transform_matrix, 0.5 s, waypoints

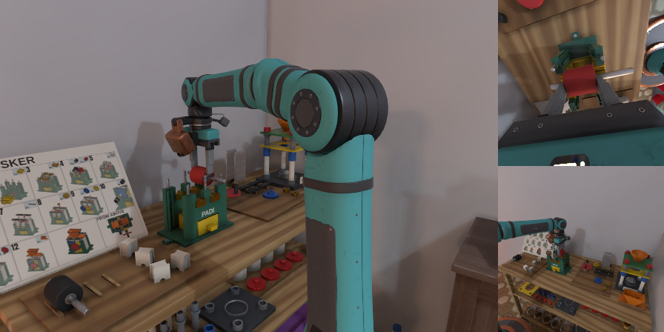R 639 -177 192, 0 0 -100, -100 -6 0, 56. Base. Camera -149 453 464, 66 -70 -26, -73 -69 0
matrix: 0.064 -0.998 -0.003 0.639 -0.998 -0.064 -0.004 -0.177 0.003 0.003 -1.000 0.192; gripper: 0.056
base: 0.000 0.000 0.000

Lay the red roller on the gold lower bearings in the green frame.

matrix: 0.055 -0.998 -0.003 0.638 -0.998 -0.055 -0.002 -0.176 0.002 0.003 -1.000 0.173; gripper: 0.046
